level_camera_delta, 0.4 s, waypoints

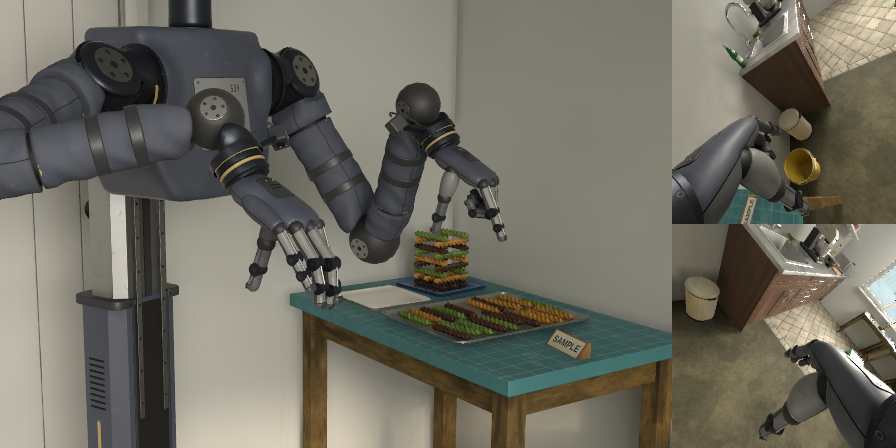R -50 257 1095, 0 100 0, 82 0 -57, 96, tips 15 -12 123, 21 106 124, 4 106 125, -13 107 122, -28 104 102. L 212 256 1497, 0 100 0, -82 0 57, 71, tips 15 12 123, 15 -105 124, 6 -43 76, -10 -40 69, -22 -38 62. Base. Camera 541, 0 16 99, 100 0 0

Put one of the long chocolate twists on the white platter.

R500500500 L519528540500488500470t500479501i500522501m500500498r500500497l500499498 B500500500
